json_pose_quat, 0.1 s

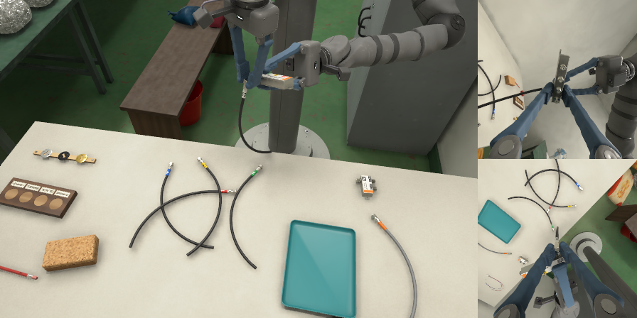R 661 -73 297, 3 -3 -100, -65 -76 0, 10. L 636 -43 284, 73 -63 24, -39 -10 91, 16. Camera 1228 13 753, -61 -13 -78, -16 99 -4
{"right": {"position": [0.661, -0.073, 0.297], "rotation": [0.008, 0.938, -0.346, 0.020], "gripper": 0.010}, "left": {"position": [0.636, -0.043, 0.284], "rotation": [0.651, 0.595, 0.157, 0.445], "gripper": 0.016}}

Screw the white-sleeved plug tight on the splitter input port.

{"right": {"position": [0.661, -0.074, 0.296], "rotation": [0.008, 0.937, -0.347, 0.021], "gripper": 0.000}, "left": {"position": [0.635, -0.043, 0.287], "rotation": [0.588, 0.609, 0.080, 0.526], "gripper": 0.000}}
